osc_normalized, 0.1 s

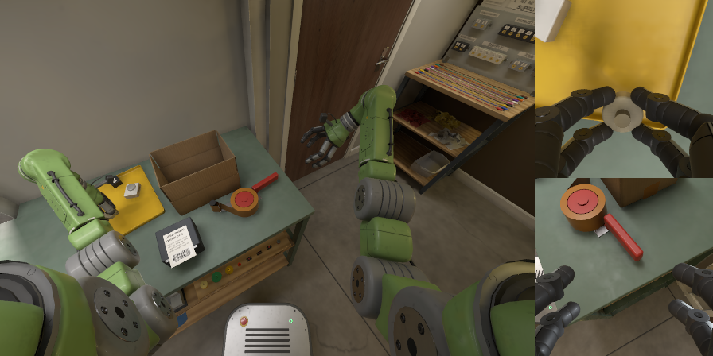R 617 -151 1061, -3 64 -77, 100 5 0, 85, tips 19 -50 147, 18 50 146, -18 50 146, -18 -50 146. L 438 564 938, 1 1 -100, -69 -72 -1, 12, tips 19 13 146, 18 -15 146, -18 -18 146, -18 15 146. Base. Head 0 52. Camera 110 1 1562, 61 0 -79, 0 -100 0

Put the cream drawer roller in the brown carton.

[0.000, 0.000, 0.000, 0.000, 0.000, 0.000, -0.35, 0.000, 0.000, 0.000, 0.000, 0.000, 0.000, 0.000, 0.000, 0.000, 0.000, 0.000, 0.000, 0.037, -0.075, 0.123, 0.028, -0.074, 0.032, 1.00, 0.001, -0.009, -0.002, 0.000, 0.013, -0.006, 0.000, 0.013, -0.006, 0.000, -0.013, -0.006, 0.000, 0.000, 0.000, 0.000, 0.000]
